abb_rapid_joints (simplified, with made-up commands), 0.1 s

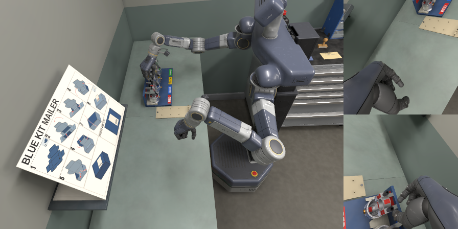R joints 20 73 -46 61 62 -81 -20, 649 -109 191, 0 0 -100, 71 71 0, 9, tips 15 30 124, 15 63 125, 6 44 74, -10 40 66, -22 39 59. L joints 78 87 -63 96 92 -96 -7, 419 373 241, -24 11 -96, -88 40 26, 12, tips 15 -27 124, 15 -65 125, 7 -43 74, -10 -40 66, -22 -39 60. Torso joints 590. Base. Camera 408 928 1074, 9 -64 -77, -100 -3 -9
T_ROB_R: MoveAbsJ [20.3,72.8,-46.0,60.6,62.5,-80.7,-19.5], v10, fine, tool0;
T_ROB_R: g_MoveTo 8.5;
T_ROB_R: Set_thumb [15.1,29.9,124.1];
T_ROB_R: Set_index [15.4,62.8,125.1];
T_ROB_R: Set_middle [5.9,44.0,74.0];
T_ROB_R: Set_ring [-10.2,40.4,66.1];
T_ROB_R: Set_little [-21.6,39.4,59.3];
T_ROB_L: MoveAbsJ [78.3,86.7,-62.8,96.4,92.4,-95.7,-6.6], v10, fine, tool0;
T_ROB_L: g_MoveTo 12.0;
T_ROB_L: Set_thumb [14.9,-27.3,124.0];
T_ROB_L: Set_index [15.5,-65.5,125.1];
T_ROB_L: Set_middle [6.6,-43.2,73.9];
T_ROB_L: Set_ring [-9.7,-40.2,65.8];
T_ROB_L: Set_little [-21.5,-38.8,59.6];
Set_torso [589.9];
Set_base [0.0,0.0,0.0];

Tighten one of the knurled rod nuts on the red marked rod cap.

T_ROB_R: MoveAbsJ [21.2,70.4,-47.9,61.1,62.4,-78.2,-20.1], v150, fine, tool0;
T_ROB_R: g_MoveTo 9.1;
T_ROB_R: Set_thumb [15.2,30.2,124.2];
T_ROB_R: Set_index [15.6,64.2,125.3];
T_ROB_R: Set_middle [5.8,43.9,73.9];
T_ROB_R: Set_ring [-10.5,40.5,65.7];
T_ROB_R: Set_little [-20.8,39.1,60.1];
T_ROB_L: MoveAbsJ [78.2,86.8,-62.7,96.3,92.4,-95.7,-6.6], v10, fine, tool0;
T_ROB_L: g_MoveTo 11.7;
T_ROB_L: Set_thumb [14.7,-27.2,124.0];
T_ROB_L: Set_index [14.5,-65.6,124.8];
T_ROB_L: Set_middle [6.5,-43.2,73.9];
T_ROB_L: Set_ring [-9.8,-40.3,65.9];
T_ROB_L: Set_little [-21.3,-38.8,59.6];
Set_base [0.1,-0.1,0.0];
